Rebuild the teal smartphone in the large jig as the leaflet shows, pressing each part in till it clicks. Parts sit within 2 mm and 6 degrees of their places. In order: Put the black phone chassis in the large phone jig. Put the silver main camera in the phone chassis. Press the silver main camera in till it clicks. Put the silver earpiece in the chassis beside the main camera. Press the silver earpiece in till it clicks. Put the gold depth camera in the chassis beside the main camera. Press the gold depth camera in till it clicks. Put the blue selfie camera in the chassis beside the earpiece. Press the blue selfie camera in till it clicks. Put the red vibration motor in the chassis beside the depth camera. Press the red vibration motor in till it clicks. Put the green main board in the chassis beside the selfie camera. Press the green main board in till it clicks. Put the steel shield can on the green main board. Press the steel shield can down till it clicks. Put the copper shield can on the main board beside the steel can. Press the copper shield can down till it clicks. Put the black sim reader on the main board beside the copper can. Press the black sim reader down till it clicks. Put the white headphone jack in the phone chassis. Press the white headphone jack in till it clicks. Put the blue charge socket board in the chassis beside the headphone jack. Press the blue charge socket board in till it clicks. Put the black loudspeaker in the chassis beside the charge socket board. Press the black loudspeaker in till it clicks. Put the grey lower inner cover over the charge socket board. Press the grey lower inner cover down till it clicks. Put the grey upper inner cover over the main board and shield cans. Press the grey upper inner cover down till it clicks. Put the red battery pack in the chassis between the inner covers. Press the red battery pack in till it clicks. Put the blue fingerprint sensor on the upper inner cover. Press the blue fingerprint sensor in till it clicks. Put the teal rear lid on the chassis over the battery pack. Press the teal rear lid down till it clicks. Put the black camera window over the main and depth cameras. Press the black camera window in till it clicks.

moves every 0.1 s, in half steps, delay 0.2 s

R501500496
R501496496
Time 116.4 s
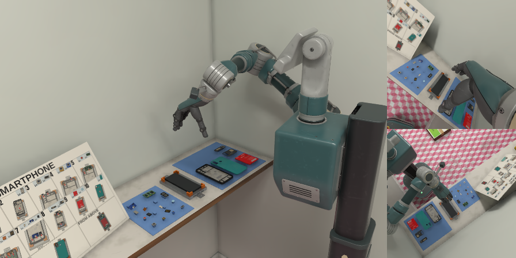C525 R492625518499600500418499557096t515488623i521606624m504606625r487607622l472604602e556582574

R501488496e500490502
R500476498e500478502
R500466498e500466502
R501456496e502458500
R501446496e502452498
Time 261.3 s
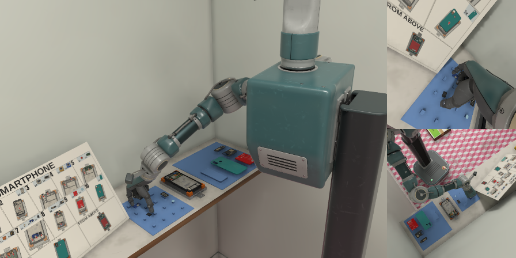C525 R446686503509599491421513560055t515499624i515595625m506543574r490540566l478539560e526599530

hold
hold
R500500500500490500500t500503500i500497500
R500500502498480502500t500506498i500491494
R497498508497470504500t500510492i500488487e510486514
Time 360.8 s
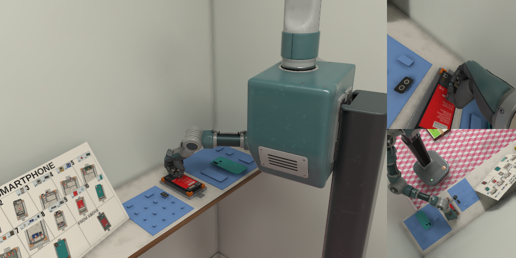C525 R472690554499600501430499571003t517532606i519558608m507543568r490541561l479540555e572637518

Rm500500502r500500502
Rm500500502r500500502
R500496498i500499500l500499501
R500490498
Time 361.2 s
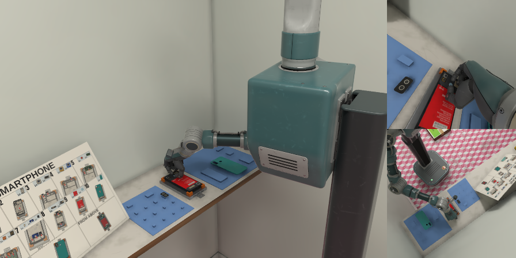C525 R472690554499600501430499571005t517533606i518562608m507543572r490540565l479540558e572637518

R500486498
Rm499500501l500500501
hold
hold
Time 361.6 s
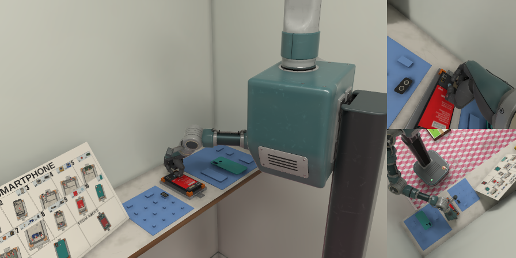C525 R472688554498600501430498571004t517533606i518561608m506543574r490540566l478539559e572637518

R491500509t500498500i500503500
R479502517t500494501i499506500
R479504517
R487506508t500496500
R498506502500500500500t500499499
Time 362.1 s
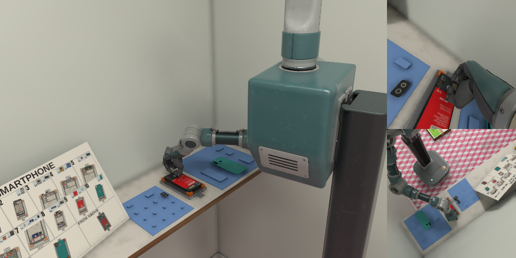C525 R470688556499600501430499571010t517529607i518565608m506543574r490540566l478539560e568637519

R500506498
R503514496
R503522496
R505526497
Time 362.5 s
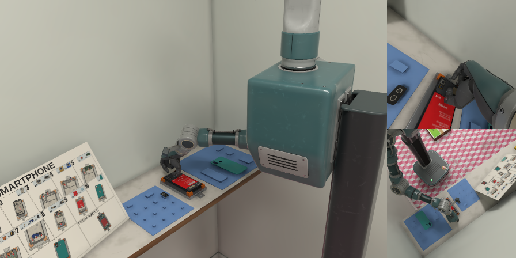C525 R469690557499600500430499571013t517527606i517567608m506543574r490540566l478539560e568637519

R505528497t500499502
R502526498
R502526498
Rt501497504
